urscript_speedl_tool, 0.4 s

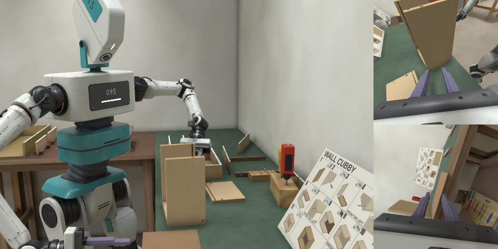R -182 551 961, 99 5 10, -3 99 -13, 40. L 2 488 1423, -19 64 -74, -97 0 25, 40. Base. Camera 577, 0 20 98, 100 2 0

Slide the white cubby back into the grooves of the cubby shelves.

speedl(in_tool([0.020, 0.051, 0.029, 0.11, 0.03, 0.25]), a=5) # right
rq_move(176) # right
speedl(in_tool([0.000, 0.000, 0.000, 0.00, 0.00, 0.00]), a=5) # left
rq_move(175) # left
set_base([0.000, 0.000, 0.000])
